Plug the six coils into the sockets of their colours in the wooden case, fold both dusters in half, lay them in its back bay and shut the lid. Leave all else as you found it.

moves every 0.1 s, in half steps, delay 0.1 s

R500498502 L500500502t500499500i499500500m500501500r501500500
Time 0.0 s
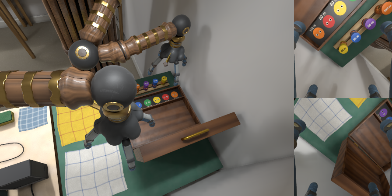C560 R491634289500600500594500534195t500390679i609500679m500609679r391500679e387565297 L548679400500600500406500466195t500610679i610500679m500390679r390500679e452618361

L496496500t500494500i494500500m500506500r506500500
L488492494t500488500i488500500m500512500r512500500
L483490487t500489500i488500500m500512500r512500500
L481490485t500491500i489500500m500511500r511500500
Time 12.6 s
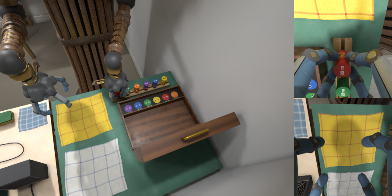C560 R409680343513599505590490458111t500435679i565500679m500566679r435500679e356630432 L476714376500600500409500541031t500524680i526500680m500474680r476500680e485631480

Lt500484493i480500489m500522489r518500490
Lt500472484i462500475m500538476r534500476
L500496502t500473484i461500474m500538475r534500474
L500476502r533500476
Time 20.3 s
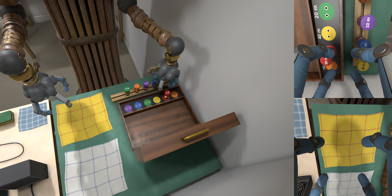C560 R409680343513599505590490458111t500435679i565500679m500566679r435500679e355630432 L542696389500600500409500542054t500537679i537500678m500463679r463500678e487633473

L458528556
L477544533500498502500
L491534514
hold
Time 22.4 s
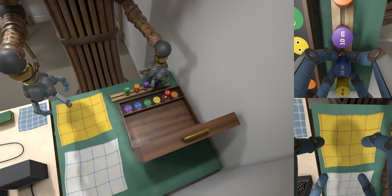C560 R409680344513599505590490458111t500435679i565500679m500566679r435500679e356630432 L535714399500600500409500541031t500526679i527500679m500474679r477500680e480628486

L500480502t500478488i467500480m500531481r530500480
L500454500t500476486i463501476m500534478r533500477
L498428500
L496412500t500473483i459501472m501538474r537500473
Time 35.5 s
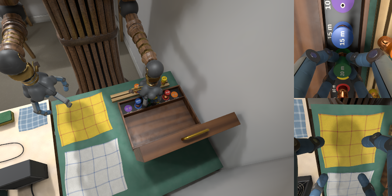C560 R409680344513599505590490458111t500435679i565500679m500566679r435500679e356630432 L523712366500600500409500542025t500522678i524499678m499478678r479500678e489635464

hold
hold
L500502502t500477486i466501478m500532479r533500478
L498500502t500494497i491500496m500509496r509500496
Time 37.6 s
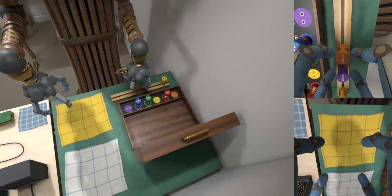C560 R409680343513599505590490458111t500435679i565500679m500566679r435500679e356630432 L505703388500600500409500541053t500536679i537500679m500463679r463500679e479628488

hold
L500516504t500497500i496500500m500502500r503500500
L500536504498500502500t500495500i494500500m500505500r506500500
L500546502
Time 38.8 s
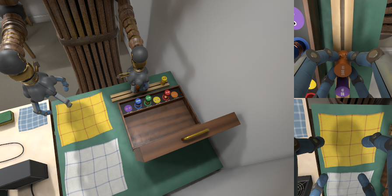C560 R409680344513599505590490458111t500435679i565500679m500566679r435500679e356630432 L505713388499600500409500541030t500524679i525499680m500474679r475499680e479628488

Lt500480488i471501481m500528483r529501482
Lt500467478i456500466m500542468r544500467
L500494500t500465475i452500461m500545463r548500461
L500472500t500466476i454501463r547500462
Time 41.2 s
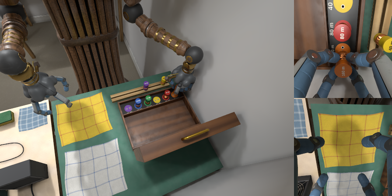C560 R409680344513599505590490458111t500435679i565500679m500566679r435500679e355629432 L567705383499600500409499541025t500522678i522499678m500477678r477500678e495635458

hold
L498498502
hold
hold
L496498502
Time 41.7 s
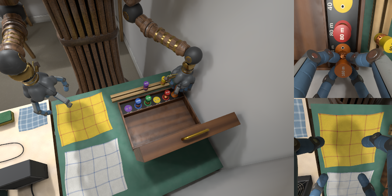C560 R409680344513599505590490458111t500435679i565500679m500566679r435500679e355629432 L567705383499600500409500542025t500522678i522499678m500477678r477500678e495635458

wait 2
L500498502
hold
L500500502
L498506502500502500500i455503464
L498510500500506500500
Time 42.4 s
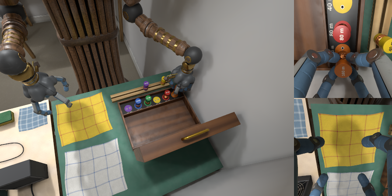C560 R409680344513599505590490458111t500435679i565500679m500566679r435500679e355629432 L567705383499600500409500542025t500522678i522499678m500477678r477500678e495635458

L498510500500506500500
L498510500498504500500
L498510502
L500510502
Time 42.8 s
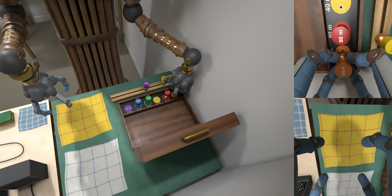C560 R409680343513599505590490458111t500435679i565500679m500566679r435500679e355629432 L567707383499600500411500545025t500522678i522500678m500477678r477500678e495635458

L500510502
L500510502
L500512502
L500514502
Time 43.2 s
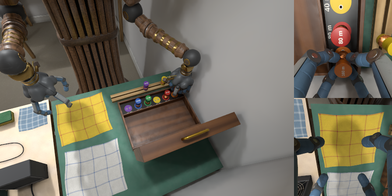C560 R409680344513599505590490458111t500435679i565500679m500566679r435500679e355629432 L567709383499600499411500545025t500522678i522500678m500477678r477500678e495635458

L498516502
L498518502
L500520502
L500520502
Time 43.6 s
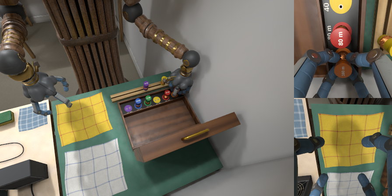C560 R409680344513599505590490458111t500435679i565500679m500566679r435500679e356630432 L567711383500600499411500545025t500522678i522500678m500477678r477500678e495635458

L498520504i454500463m500545464r546500463
L498524504
L500528504
L500534504
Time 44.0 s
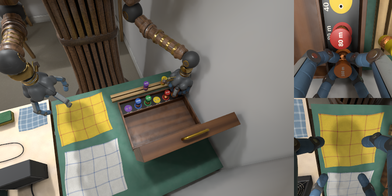C560 R408680344513599505590490458111t500435679i565500679m500566679r435500679e356629432 L567712383500600499411500545025t500522677i522499678m500477678r477500678e495635458

L500538504
L502502502
hold
L502504500500500500500
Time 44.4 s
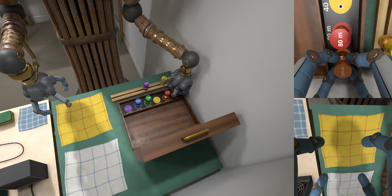C560 R408681344513599505590490458111t500435679i565500679m500566679r435500679e356630432 L567712383499600499411500545025t500522677i522499678m500477678r477500678e495636458

hold
hold
hold
L500502504t500481489i472501483m500528483r529500483
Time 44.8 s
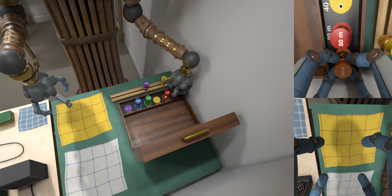C560 R409680344513599505590490458111t500435679i565500679m500566679r435500679e356630432 L567712383499600499411500545025t500522677i522499678m500477678r477500678e495635458

Lt500498499i497500499m500503499r503500499
R500500502 Lt500501500i501500500m500499500r499500500
L498500504t500501500i501500500m500499500r499500500
Lt500501499i501500499m500499499r499500499
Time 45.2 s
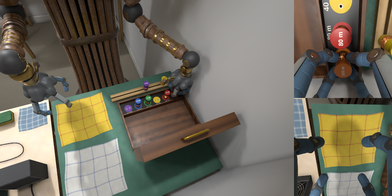C560 R409680343513599505590490458111t500435679i565500679m500566679r435500679e356630432 L567712383500600499411500545030t500524678i524499679m500475678r475500678e495635458

L500496502t500502499i501500499m500499499r498500499
L500476502t500509500i509501500m500492500r492500500
L498452504t500511501i513501500m500488500r489500501
L489432516m500490501
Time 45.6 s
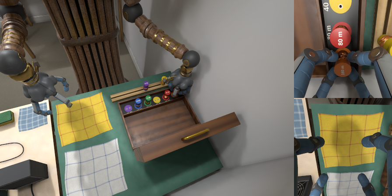C560 R409680343513599505590490458111t500435679i565500679m500566679r435500679e355630432 L567710383500600499411500545035t500527677i527499678m500472678r472500678e495635458

L477428529i505500501m500495501
L460450552502496500500i501500501
L445480574502494500500
L441502582502496500500t500501500
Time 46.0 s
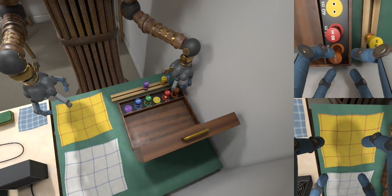C560 R409680343513599505590490458111t500435679i565500679m500566679r435500679e355629432 L562697389500600499410500544053t500536678i537500679m500463679r463500679e491634465

L443514576500496500500
L460532552500496500500
L479544527
L494530510
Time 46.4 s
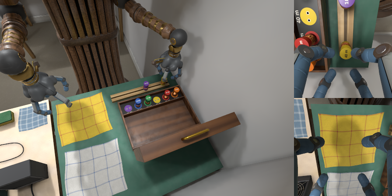C560 R409680344513599505590490458111t500435679i565500679m500566679r435500679e356630432 L550701404501600500409501541054t500537678i537500679m500463679r463500679e479630482

L498510504
hold
hold
L500518502t500498500i497500500m500503500r503500500
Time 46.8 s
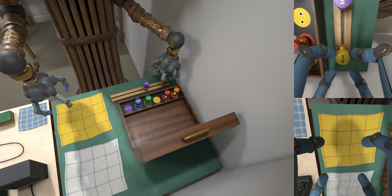C560 R409680343513599505590490458111t500435679i565500679m500566679r435500679e356630432 L549704405500600500409500541054t500537678i537500679m500463679r463500679e479630482

L500538502t500496500i495500500m500505500r505500500
L498546502i495500500m500505500
L498542500t500496501i494500500m500505500r505500500
L500526500t500496501i494500500m500505500r505500500
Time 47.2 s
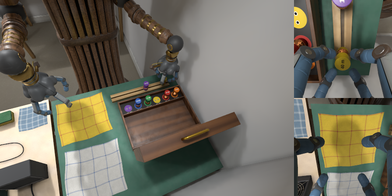C560 R409680344513599505590490458111t500435679i565500679m500566679r435500679e356630432 L549711405500600500409500541046t500533678i532500679m500467679r467500679e480630481

L500508502t500495500i494500500m500505500r505500500
Lt500494500i494500500m500505500r505500500
Lt500494500i494500500m500505500r505500500
Lt500495500i494500500m500506500r505500500
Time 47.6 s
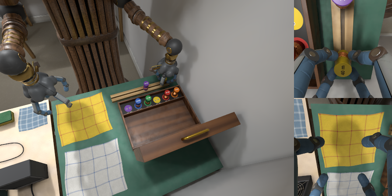C560 R409680344513599505590490458111t500435679i565500679m500566679r435500679e356630432 L549714405500600500409500541034t500527679i526500679m500473679r473500679e480630481

Lt500494500i497500500m500506500r506500500
Lt500493497i490500495m500509496r510500496
Lt500480488i471501481m500528482r529500482
Lt500469477i455501465m500543466r544501466
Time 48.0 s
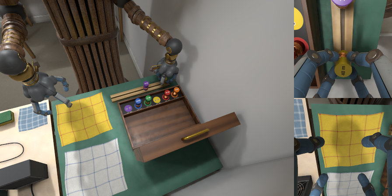C560 R409680344513599505590490458111t500435679i565500679m500566679r435500679e356630432 L549713405500600500409500541029t500524680i524499680m500476680r475499680e480630481

L500496502t500465474i452501460m500547461r548501460
L500474502t500466476i453500462m500546463r547501462
L498448502
L498424500
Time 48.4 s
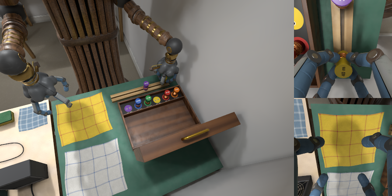C560 R409680343513599505590490458111t500435679i565500679m500566679r435500679e356630432 L549710405500600500409500541025t500522678i522499678m500477678r477499679e479630482

L498410496500500502500
L491412474
L480426447
L471456423
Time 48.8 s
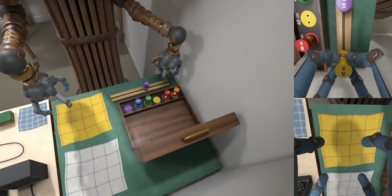C560 R409680344513599505590490458111t500435679i565500679m500566679r435500679e356630432 L548694402500600499409500541025t500522678i522499678m500477678r477499679e480630481

L466484406
L464500402
L464510406
L473538429
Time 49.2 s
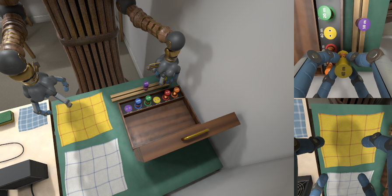C560 R409680343513599505590490458111t500435679i565500679m500566679r435500679e356630432 L541689381500600500409500541025t500522678i522499678m500477678r477499679e488634467

L482566455
L491572482
L496560498
L500536504
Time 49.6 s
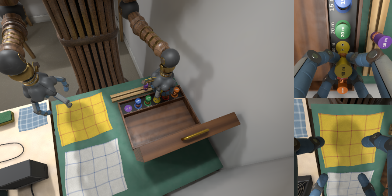C560 R409680343513599505590490458111t500435679i565500679m500566679r435500679e355629432 L538700372500600501409499541025t500522678i522499678m500477678r477499679e490635463

hold
hold
Lt500467477i454501463m499546463r547502461
hold
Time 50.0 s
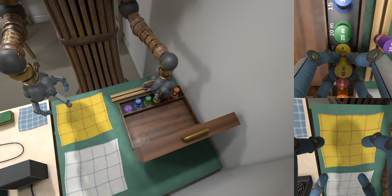C560 R409680344513599505590490458111t500435679i565500679m500566679r435500679e355629432 L537705372500600500409500541025t500522678i522499678m500477678r477499679e490635464

hold
hold
L502500502
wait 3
L498500500
L496506500
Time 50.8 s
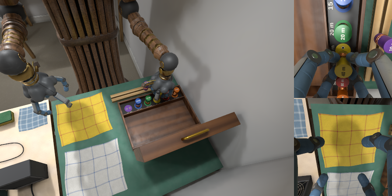C560 R409680343513599505590490458111t500435679i565500679m500566679r435500679e355629432 L538705372500600500409500541025t500523678i522499678m500478678r477499679e490635464

L496508500
L496508502
L498510502
L498512502
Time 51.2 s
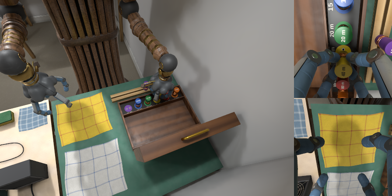C560 R409680343513599505590490458111t500435679i565500679m500566679r435500679e355629432 L537707371500600500409500541025t500523678i522499678m500478678r477499679e490635464

L500510502
L500508502
L500510502
L500512502
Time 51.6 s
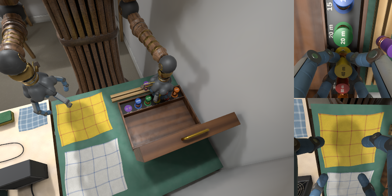C560 R409680344513599505590490458111t500435679i565500679m500566679r435500679e355629432 L537709371500600500409500541025t500523678i522500678m500478678r477499678e490635464

L500514502
L498516502m498545463r547503461
L498518502
L498520502
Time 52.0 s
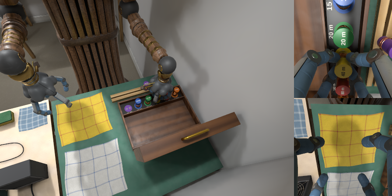C560 R409680344513599505590490458111t500435679i565500679m500566679r435500679e356629432 L537711371500600500409500541025t500523678i522500678m500478678r477499678e490635464

L500522502
L500520504
L498524504i454500462m500545463r546501463
L498530504
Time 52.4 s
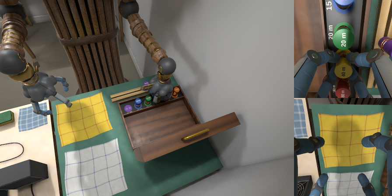C560 R409680344513599505590490458111t500435679i565500679m500566679r435500679e356629432 L537712371500600500409500541025t500523678i521500678m500478678r477499678e490635463

L500534504
L502500500
L500500502
hold
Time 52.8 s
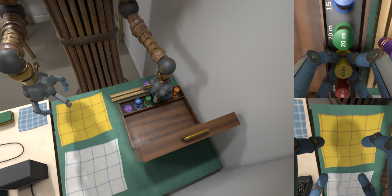C560 R408681344513599505590490458111t500435679i565500679m500566679r435500679e355630432 L537712371500600500409500541025t500522678i521499678m500477677r476499678e490635463

L500502502
hold
hold
L500502502t500474484i463501474m500536475r537501475
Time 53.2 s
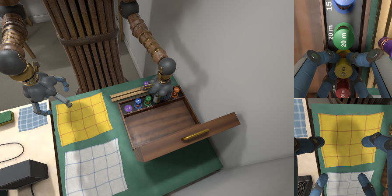C560 R409680343513599505590490458111t500435679i565500679m500566679r435500679e356630432 L537712371500600500409499541025t500522678i521499678m500478677r476499678e490635463

L500500504t500491495i486500493m500514493r514500493
Lt500501500i501500500m500500501r500500501
Lt500501500m500499500r499500500
L498500502t500501500i501500500m500499500r499500500
L498496502t500501499i501500499m500499499r499500499
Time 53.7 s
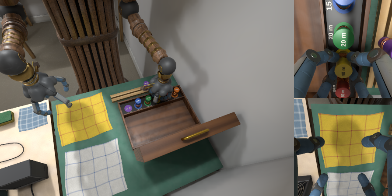C560 R409680343513599505590490458111t500435679i565500679m500566679r435500679e356630432 L537712371500600500409500541030t500525678i524499678m500475679r474499679e490635464

L500476502t500506499i507500499m500495499r495501499
L498450504t500512500i514501500m500488500r489501500
L489432516t500510501i512501501
L479428529m500493501r494500501
